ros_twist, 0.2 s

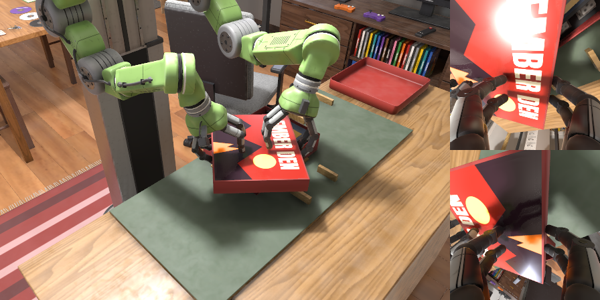R 451 -73 948, 11 39 -91, -68 -64 -36, 67, tips 18 -43 147, 18 41 146, -18 41 146, -18 -43 146. L 543 43 946, -4 -35 -94, 68 68 -28, 72, tips 18 50 146, 18 -38 146, -18 -37 146, -18 50 146. Base. Camera 986 -592 1546, -56 54 -63, 70 72 0

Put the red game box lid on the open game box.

right_twist: {linear: {x: -0.088, y: 0.115, z: 0.000}, angular: {x: 0.05, y: 0.08, z: -0.67}}
right_gripper: {position: 0.052}
right_thumb: {thumb_x: 0.000, thumb_y: 0.000, thumb_z: 0.000}
right_index: {index_x: 0.000, index_y: 0.000, index_z: 0.000}
right_middle: {middle_x: 0.000, middle_y: 0.000, middle_z: 0.000}
right_ring: {ring_x: 0.000, ring_y: 0.000, ring_z: 0.000}
left_twist: {linear: {x: -0.022, y: 0.047, z: -0.004}, angular: {x: 0.02, y: 0.07, z: -0.68}}
left_gripper: {position: 0.058}
left_thumb: {thumb_x: 0.000, thumb_y: -0.026, thumb_z: -0.001}
left_index: {index_x: 0.000, index_y: 0.035, index_z: -0.006}
left_middle: {middle_x: 0.000, middle_y: 0.041, middle_z: 0.000}
left_ring: {ring_x: 0.000, ring_y: -0.039, ring_z: -0.001}
cmd_vel: {linear: {x: 0.000, y: 0.000}, angular: {z: 0.00}}
